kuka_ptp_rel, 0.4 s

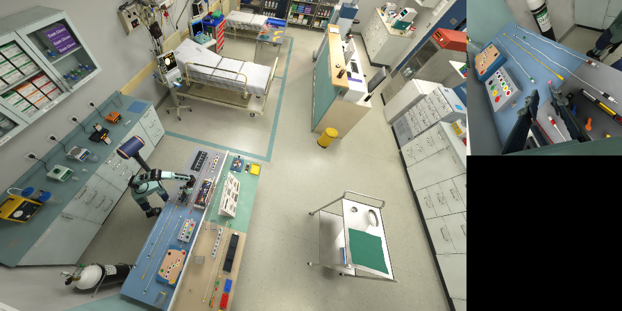R joints -55 47 15 87 -42 83 -14, 357 342 984, 32 -60 -73, -94 -27 -20, 28. Torso joints 401. Base. Camera 1061 474 2764, -45 30 -84, 48 88 5

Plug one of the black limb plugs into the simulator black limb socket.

PTP_REL {A1 -2.81, A2 4.36, A3 0.46, A4 0.76, A5 -7.31, A6 -1.74, A7 -8.24}
GRIP(28.8)
